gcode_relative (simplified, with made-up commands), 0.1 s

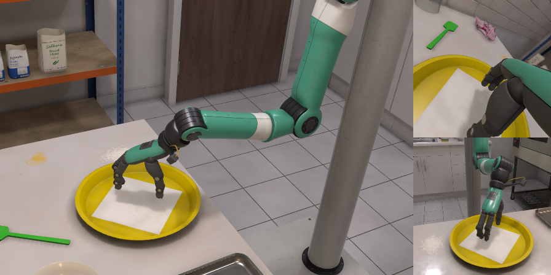R 597 -79 65, 1 0 -100, 70 -71 1, 100, tips 21 -2 153, 30 118 154, 6 118 155. Camera 1136 1103 1109, -45 -70 -55, -87 48 8

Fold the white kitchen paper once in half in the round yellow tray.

G91 G1 X0.1 Y0.2 Z-7.5 A0.0 B0.0 C0.0 S100.3
